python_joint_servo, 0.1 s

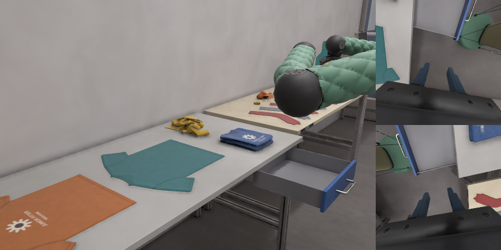R joints 62 60 -66 129 78 -98 -24, 588 -262 1114, 1 0 -100, 100 0 1, 44. L joints 66 61 -72 135 80 -96 -17, 538 229 1115, 0 0 -100, -100 0 0, 44. Torso joints 840. Base. Camera 11 1521 1473, 61 -73 -31, -77 -64 0
right.servo_j([1.085, 1.046, -1.151, 2.259, 1.369, -1.713, -0.424])
right.gripper.move(0.044)
left.servo_j([1.152, 1.058, -1.255, 2.364, 1.388, -1.672, -0.304])
left.gripper.move(0.044)
torso.move(0.840)
base.move(0.000, 0.000, 0.000)

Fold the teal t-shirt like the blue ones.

right.servo_j([1.086, 1.042, -1.152, 2.258, 1.368, -1.716, -0.422])
left.servo_j([1.151, 1.061, -1.254, 2.364, 1.389, -1.670, -0.307])
base.move(0.010, 0.032, 0.000)
